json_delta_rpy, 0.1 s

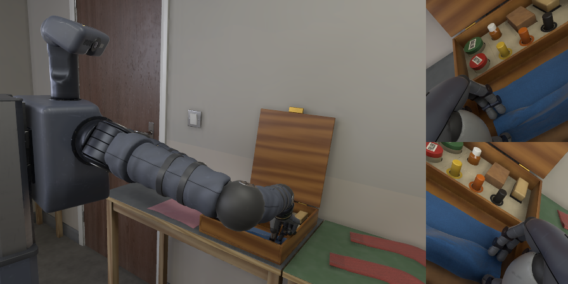R 553 -388 44, -2 14 -99, 99 17 0, 26, tips 15 27 124, 24 67 125, 7 67 125, -10 40 65, -21 39 60. L 517 -181 46, 3 -14 -99, -98 -18 0, 26, tips 15 -26 124, 24 -67 125, 6 -68 125, -10 -40 66, -21 -39 60. Base. Camera -266 -884 564, 69 69 -22, 71 -70 6

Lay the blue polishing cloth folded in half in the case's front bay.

{"right": {"position": {"x": 0.7, "y": 1.0, "z": 6.3}, "grip": 0.29}, "left": {"position": {"x": 1.0, "y": 0.2, "z": 6.2}, "grip": 0.29}}
